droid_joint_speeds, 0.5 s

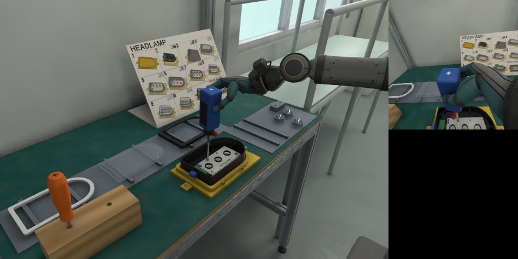R joints 86 50 95 103 -32 25 41, 567 -18 199, 28 73 -62, 94 -32 4, 35, tips 10 16 104, 21 64 106, 6 65 106. Torso joints 419. Base. Camera 154 481 507, 59 -63 -51, -73 -69 1

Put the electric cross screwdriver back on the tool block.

[-0.27, 0.49, 0.10, -0.40, 0.02, 0.56, -0.57, 0.74, 0.004, -0.001, 0.000, 0.000, 0.000, 0.000, 0.000, 0.000, 0.000, 0.000, 0.000, 0.000, 0.000]
